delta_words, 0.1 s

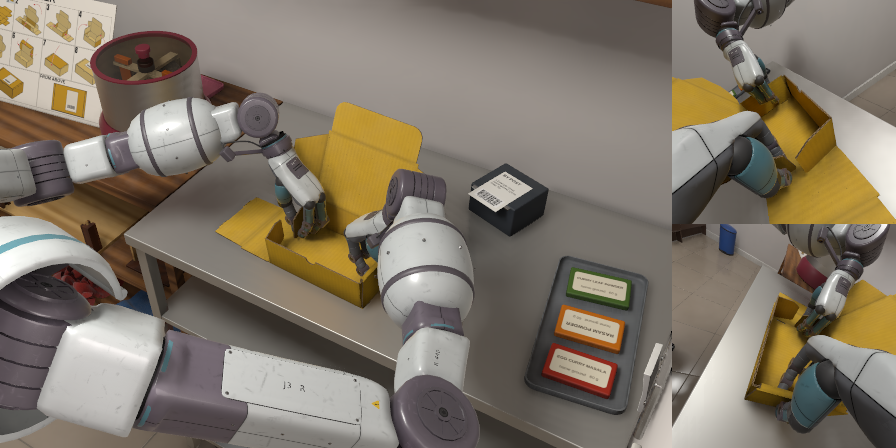R 52 1051 1037, 11 99 -10, -64 15 76, 4, tips 17 36 152, 29 63 150, 9 57 75. L -95 1062 1190, -4 100 0, -81 -3 58, 0, tips 21 -49 152, 26 -66 154, 6 -66 153. Base. Camera 1085, -1 66 75, 100 2 0

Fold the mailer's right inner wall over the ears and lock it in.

R right 5 down 21 near 3 tipaway 1 ccw 1 tipleft 3 close 4t507530490i500486494m500499503 L down 21 away 4 tipleft 2t504472488i503518492m500506497 B500500500
